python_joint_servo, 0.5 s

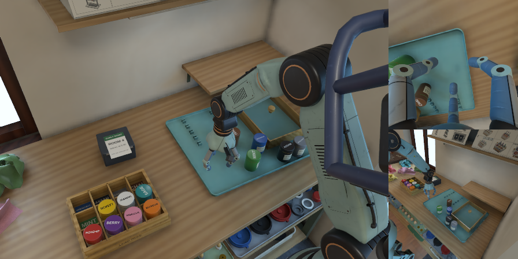R joints 9 30 109 2 36 -44, 465 -75 115, 1 1 -100, 84 54 1, 64, tips 0 -40 146, 35 20 146, -34 21 146. Torso joints 311. Base. Camera 15 490 974, 50 -50 -71, -66 -75 5
arm.servo_j([0.163, 0.529, 1.896, 0.041, 0.627, -0.766])
arm.gripper.move(0.064)
arm.move_thumb(0.000, -0.040, 0.146)
arm.move_index(0.035, 0.020, 0.146)
arm.move_middle(-0.034, 0.021, 0.146)
torso.move(0.311)
base.move(0.000, 0.000, 0.000)

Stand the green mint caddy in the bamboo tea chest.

arm.servo_j([0.409, 0.538, 1.889, 0.064, 0.633, -1.029])
arm.gripper.move(0.065)
arm.move_middle(-0.035, 0.021, 0.146)
